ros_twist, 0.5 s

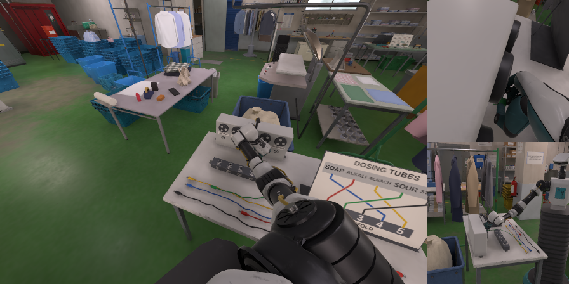R 383 -646 883, 27 -26 -93, -88 -45 -13, 0, tips 11 37 103, 19 58 107, 6 46 63, -10 43 55, -22 42 51. Base. Head -36 42. Camera 59 -51 1518, 60 -44 -67, -59 -81 0

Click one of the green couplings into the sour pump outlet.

twist: {linear: {x: 0.000, y: 0.001, z: 0.005}, angular: {x: 0.00, y: 0.00, z: 0.00}}
gripper: {position: 0.000}
thumb: {thumb_x: 0.000, thumb_y: 0.000, thumb_z: 0.000}
index: {index_x: 0.000, index_y: 0.000, index_z: 0.000}
middle: {middle_x: 0.000, middle_y: 0.000, middle_z: 0.000}
ring: {ring_x: 0.000, ring_y: 0.000, ring_z: 0.000}
little: {little_x: 0.000, little_y: 0.000, little_z: 0.000}
cmd_vel: {linear: {x: 0.000, y: 0.000}, angular: {z: 0.000}}
head: {pan: 0.00, tilt: 0.00}
